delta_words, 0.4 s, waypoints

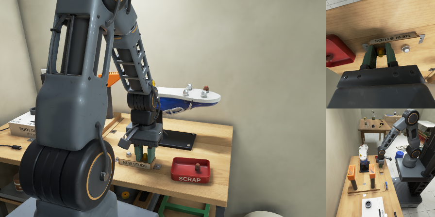R -57 429 650, 0 100 -1, -96 0 29, 27. Base. Camera 1203, 0 39 92, 100 1 0

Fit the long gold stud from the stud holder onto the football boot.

R right 0 close 27 B500500500
